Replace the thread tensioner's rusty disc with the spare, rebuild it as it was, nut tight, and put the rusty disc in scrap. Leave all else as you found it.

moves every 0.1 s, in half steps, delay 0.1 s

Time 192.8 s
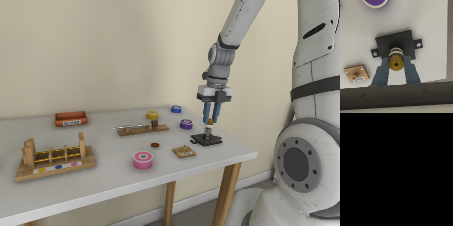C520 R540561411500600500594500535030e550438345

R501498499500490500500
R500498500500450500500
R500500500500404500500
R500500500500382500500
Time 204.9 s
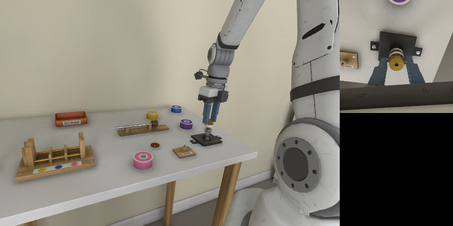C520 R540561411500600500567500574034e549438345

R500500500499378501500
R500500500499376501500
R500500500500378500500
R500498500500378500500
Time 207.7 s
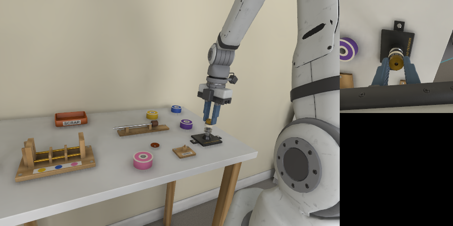C520 R540562411500600499556500417025e550438345

R500500500501626499500
R500500500500624500500
R500500500500622500500
R500500500500622500500
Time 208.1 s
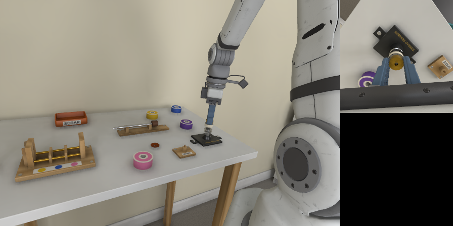C520 R540562411500600500469500405025e550438345

R500500500500622500500
R500500500500622500500
R500500500500622500500
R500500500500624500500
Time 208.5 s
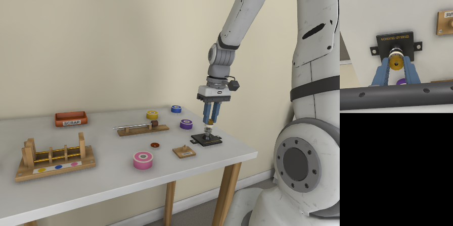C520 R540562411500600500411500455025e550438345

R500500500500624500500
R500500500500622500500
R500500500500622500500
R500500500499622499500
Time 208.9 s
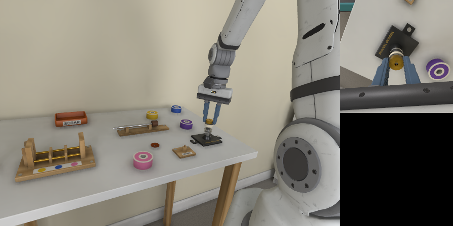C520 R540562411500600500409500542025e550438345

R500500500499622499500
R500500500500622500500
R499500501500622500500
R499500501500614500500
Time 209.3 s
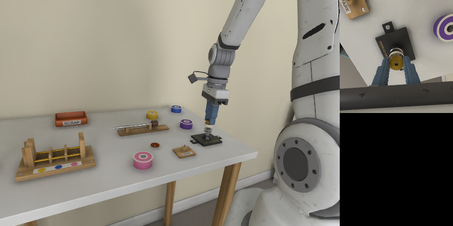C520 R540562411500600500487500599025e550438345

R499500501500574500500
hold
hold
hold
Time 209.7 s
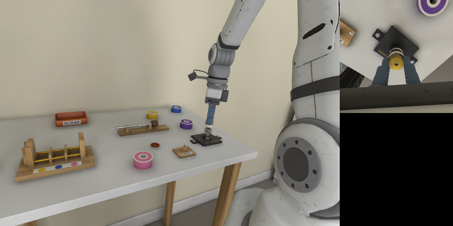C520 R540562411500600500530500595025e550438345

R499500501500526500500
R499500501500552500500
R499500501500556500500
R499500501500546500500
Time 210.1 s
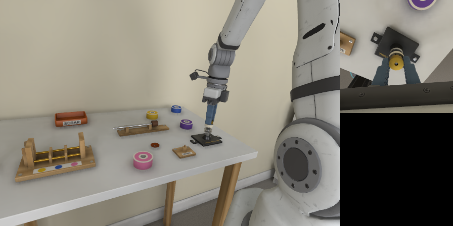C520 R540562411500600500547500588025e550438345

R499500501500528500500
hold
hold
R499500501500528500500
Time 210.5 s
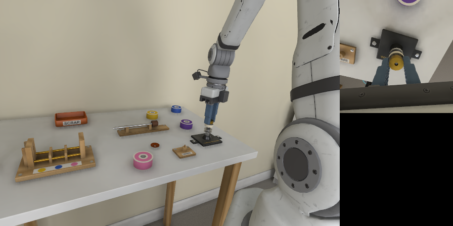C520 R540562411500600500565500576025e550438345

R499500501500554500500
R499500501500558500500
R500500500500548500500
R500500500500530500500
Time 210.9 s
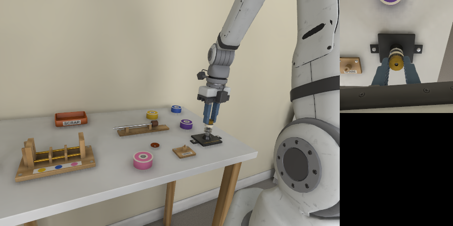C520 R540562411500600500585500552025e549438345

hold
hold
R500500500500502500510
R500500500500502500508
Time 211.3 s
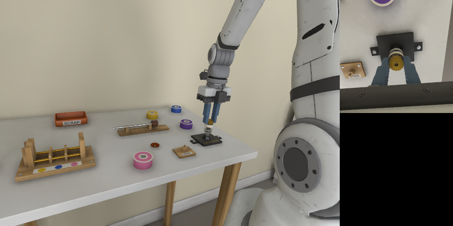C520 R540562411500600500589500545026e549438345

hold
hold
R500500500500494500500
R500500500500454500500
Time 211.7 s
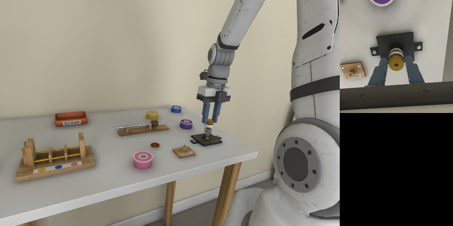C520 R540562411500600500589500545034e550438345

R500500500500412500500
R500498500500390500500
R500498500500386500500
R500500500500386500500
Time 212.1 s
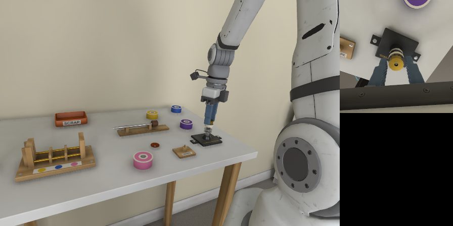C520 R540562411500600500545500589034e549438345

R500500500500394500466
R500500500499432501500
hold
hold
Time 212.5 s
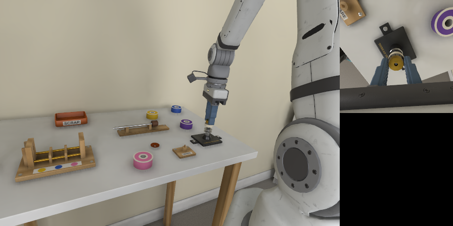C520 R540562411500600500486500599026e550438345

hold
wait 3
R500500500501526499500
R500500500501552499500
R500500500500558500500
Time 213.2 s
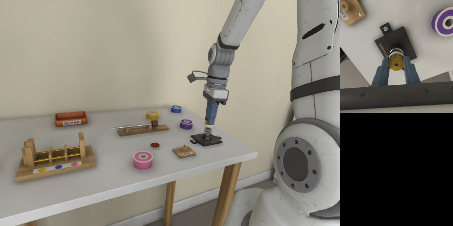C520 R540562411500600500492500600025e550438345

R500500500500550500500
R500500500500530500500
R500500500
hold
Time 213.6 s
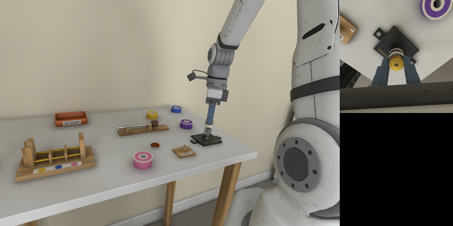C520 R540562411500600500523500597026e549438345

hold
R500500500500502500513
hold
hold
hold
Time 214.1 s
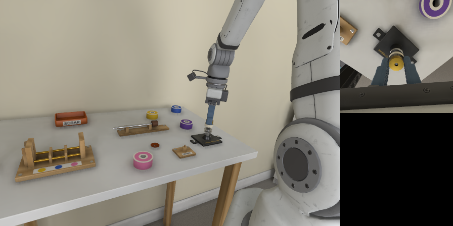C520 R540562411500600500525500597031e549438345

hold
hold
R500492500500502500504
R500482500500506500500
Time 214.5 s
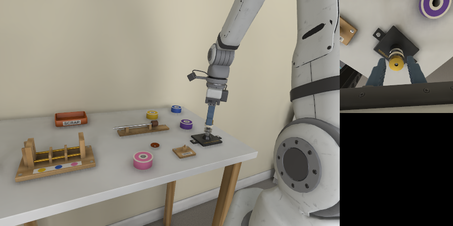C520 R540562411500600500526500597042e549438345

R493472496500508500500
R477468490500508500500
R454474483500508500500
R432488472500508500500
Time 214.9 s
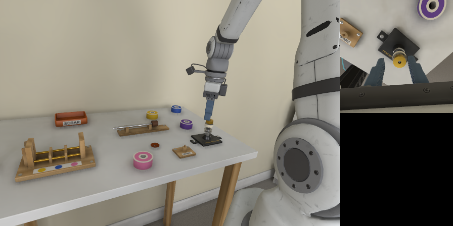C520 R538557410500600500530500595043e549437341

R416498466500510500500
R406500462500510500500
R403504459499508501500
R403510459499508501500
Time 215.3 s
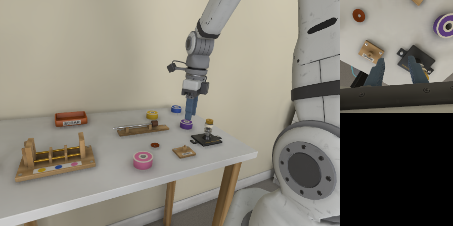C520 R521555403501600500537499593043e544436337

R406528462500510500500
R409552465500510500500
R425570471500508503500
R448574478500508503500
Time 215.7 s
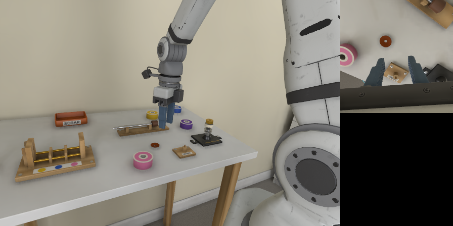C520 R501561395501600500543499590043e535438338

R471560488499508501500
R488542495500508500500
R497522500500508500500
R501508499
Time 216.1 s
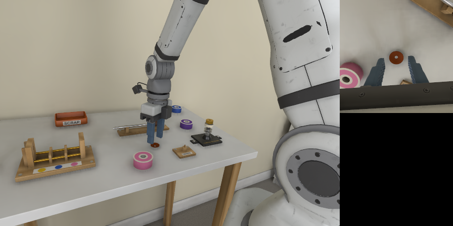C520 R493575392501600500549500587043e526443344

hold
hold
hold
R500510500
R500520500
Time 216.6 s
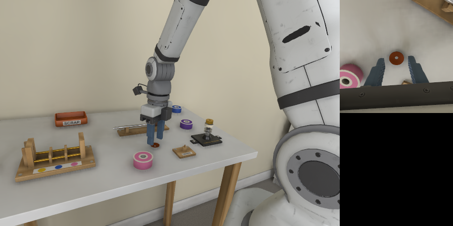C520 R493575392500600500550500587043e526443345

R500522500
R500518500501500501482
hold
R500502500500500500500
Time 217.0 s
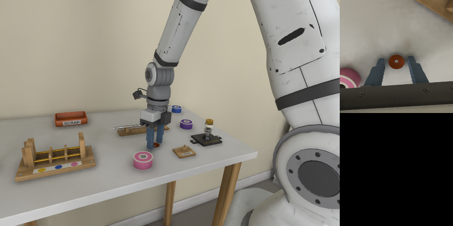C520 R493579392500600500550500587043e524445348

hold
hold
hold
R500498500500500500493
R500486500500500500504
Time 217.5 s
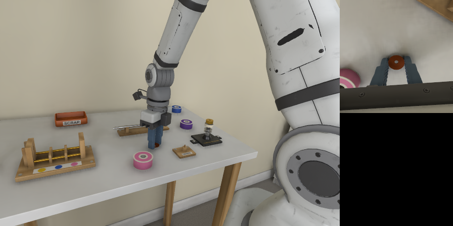C520 R493579392500600500550500587029e524445348

R500470500500494500500
R495444503501470501500
R485426508503444503500
R461430514504432501500
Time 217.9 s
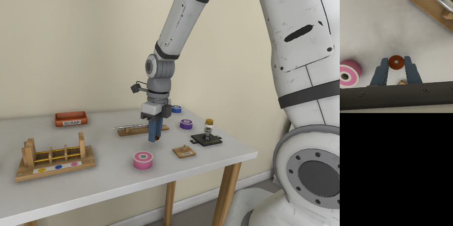C520 R492571392499600501537499593029e527442344

R436448524504430501500
R414472534503430500500
R402490539504428498500
R398500540506428500500
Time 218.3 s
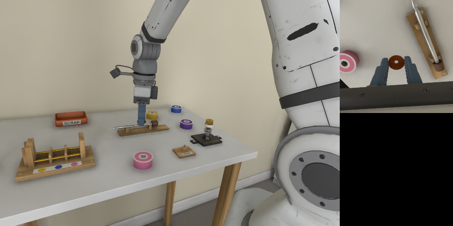C520 R480561397498600503492497600029e525441341

R396502539506430500500
R398500540506430500500
R396500539506430500500
R396500539506428500500
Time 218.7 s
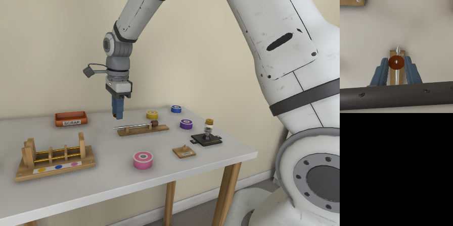C520 R458561405497600506443494582029e513450347

R398500540507428498500
R398500540507430498500
R398502540507430498500
R396504539508430497500
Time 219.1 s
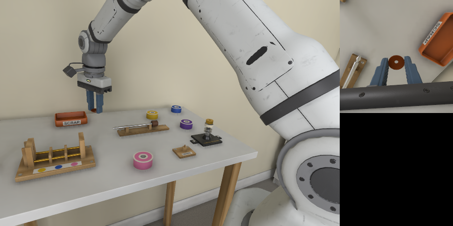C520 R433561414495600508407493536029e501462353

R398506540508430497500
R402506539508430497500
R413506535508428497500
R435504525510428495500
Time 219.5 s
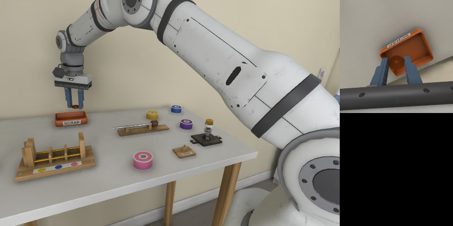C520 R412563422494599511401496484029e488480359

R459502517510434495500
R482498508507460498500
R495498503503486500500
hold
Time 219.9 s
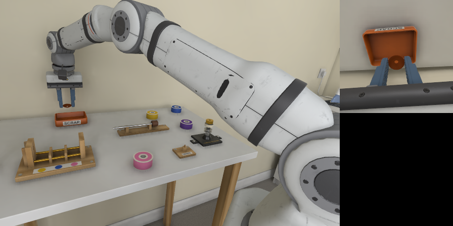C520 R404564425492599513414500449029e482493361

hold
hold
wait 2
R510508501
R517522499
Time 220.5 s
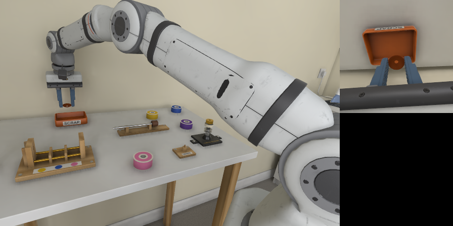C520 R404563425492599513414500449029e482493361

R516538500
R508552499
R503554500
R501544499
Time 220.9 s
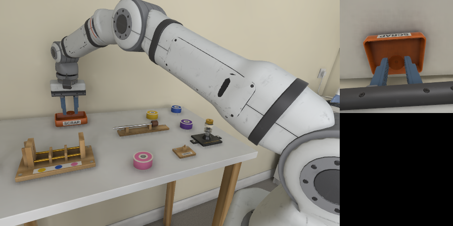C520 R407572425492599513414500449029e483492362

R501528499
R501516499
R500508500
hold
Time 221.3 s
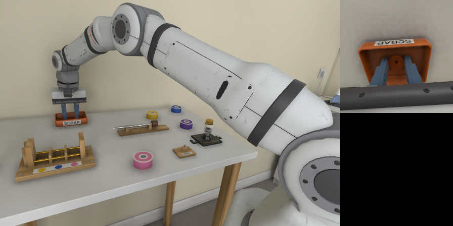C520 R407578425492599513414500449029e482494362

hold
R500500500500500500510
hold
hold
